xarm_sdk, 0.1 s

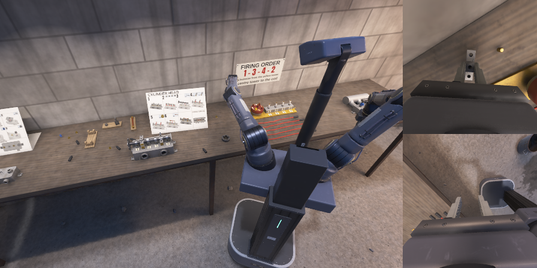R 382 -386 185, 0 0 -100, -100 -1 0, 40. L 691 431 58, 21 -1 -98, -6 -100 0, 19. Base. Camera -786 229 1037, 70 23 -68, 29 -96 -2
right.set_servo_cartesian([381.6, -386.4, 185.5, 179.9, 0.1, -89.5])
right.set_gripper_position(306)
left.set_servo_cartesian([691.3, 431.0, 58.3, -179.9, -12.0, -3.4])
left.set_gripper_position(148)
base.move(0.0, 0.0, 0.0)

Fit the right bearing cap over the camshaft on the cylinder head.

right.set_servo_cartesian([381.5, -386.4, 185.5, 179.9, 0.1, -89.5])
left.set_servo_cartesian([690.8, 430.5, 66.2, -179.8, -12.1, -3.4])
left.set_gripper_position(0)
